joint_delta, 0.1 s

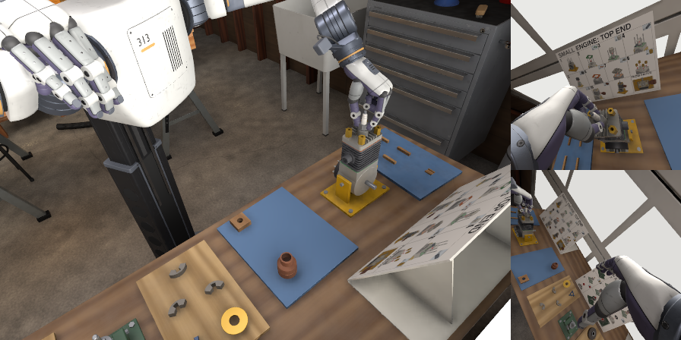R joints 51 117 2 129 -60 86 -145, 293 -344 495, 0 0 -100, 100 0 0, 96, tips 15 -12 123, 21 106 124, 4 106 125, -13 107 122, -28 104 102. L joints 96 40 -99 106 64 -56 70, 587 74 226, -4 -20 -98, -98 17 0, 4, tips 15 -33 124, 16 -60 125, 7 -44 63, -10 -42 56, -22 -41 51. Torso joints 802. Base. Camera 659 -577 668, -37 65 -67, 91 41 -10

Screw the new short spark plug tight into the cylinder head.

R498501503497502501498500 L512503488490538530443496t505465482i507535480m500500500r499499499l500500500 T498 B500500500
